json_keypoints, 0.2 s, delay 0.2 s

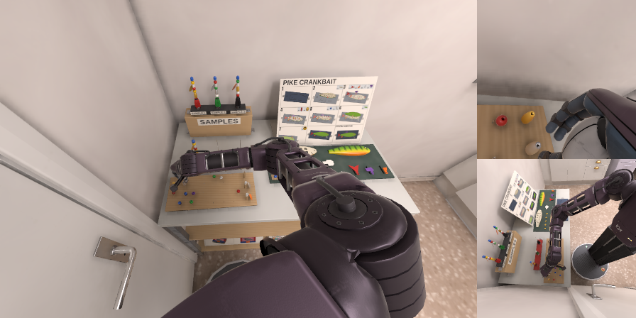R 523 -54 57, 0 0 -100, 96 27 0, 20, tips 13 23 104, 20 56 105, 6 56 105, -8 34 56, -18 33 50. Base. Head -34 54. Camera 112 -43 668, 49 -33 -81, -56 -83 0
{"arm": {"points": [523.6, -53.7, 176.9, 504.2, -59.3, 56.9, 542.6, -48.8, 56.9], "thumb": [12.8, 23.2, 104.2], "index": [20.2, 55.6, 105.3], "middle": [5.6, 55.5, 105.4], "ring": [-7.9, 33.7, 55.8], "little": [-17.5, 32.7, 50.4]}, "base": [0.0, 0.0, 0.000], "head": [-0.592, 0.942]}

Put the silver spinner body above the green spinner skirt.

{"arm": {"points": [522.9, -49.8, 150.9, 503.8, -55.0, 30.9, 542.2, -44.4, 30.9], "thumb": [12.7, 23.2, 104.2], "index": [20.3, 56.1, 105.5], "middle": [5.6, 55.5, 105.5], "ring": [-7.9, 33.6, 55.8], "little": [-17.8, 33.3, 49.7]}, "base": [0.1, 0.1, 0.000]}
